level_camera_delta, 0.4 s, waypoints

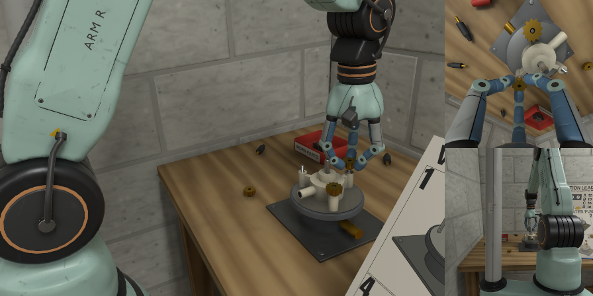R 207 306 558, 1 100 0, -60 1 80, 20, tips 0 -16 146, 16 9 146, -16 10 146. Base. Camera 421, -4 42 91, 100 9 0

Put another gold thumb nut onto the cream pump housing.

R500507500500500500485t501515493i481488490m517490491 B500500500
